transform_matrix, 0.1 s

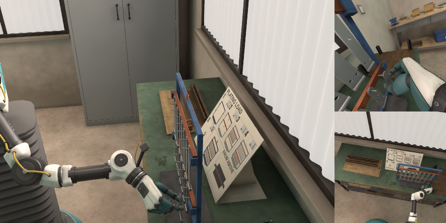R 541 -683 912, 80 -25 -55, -29 -96 1, 10, tips 15 29 125, 16 63 126, 6 43 68, -10 41 60, -22 40 54. Base. Camera 233 -1393 1681, 32 81 -49, 92 -38 -3
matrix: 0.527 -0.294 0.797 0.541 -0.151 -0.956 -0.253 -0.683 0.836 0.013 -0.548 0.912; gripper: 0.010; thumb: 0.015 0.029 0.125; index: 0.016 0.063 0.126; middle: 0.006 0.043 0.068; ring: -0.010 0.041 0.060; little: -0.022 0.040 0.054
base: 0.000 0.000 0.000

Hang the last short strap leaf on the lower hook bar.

matrix: 0.527 -0.294 0.797 0.544 -0.151 -0.956 -0.253 -0.683 0.837 0.013 -0.548 0.913; gripper: 0.000; thumb: 0.015 0.034 0.124; index: 0.016 0.058 0.125; ring: -0.010 0.042 0.060; little: -0.021 0.040 0.054
